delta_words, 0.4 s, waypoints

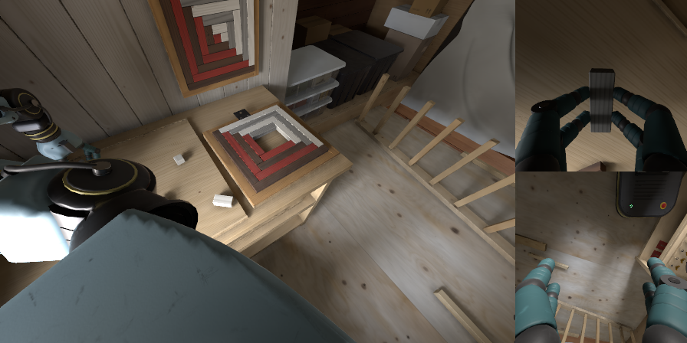R 436 342 -84, 0 100 0, -79 0 61, 112, tips 19 -66 131, 19 66 131, -19 66 131, -19 -66 131. L -538 463 342, -2 100 0, 36 1 93, 24, tips 18 20 130, 19 -20 131, -19 -20 131, -19 20 131. Base. Head 38 55. Camera 552, 0 82 57, 100 0 0

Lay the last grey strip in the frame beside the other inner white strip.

R right 0 tipaway 0t500500500i500500500m500500500r500500500 L right 165 away 50 cw 9 tipright 1 close 14t500488496i500520492m500518494r500481492 B500500500 E499500
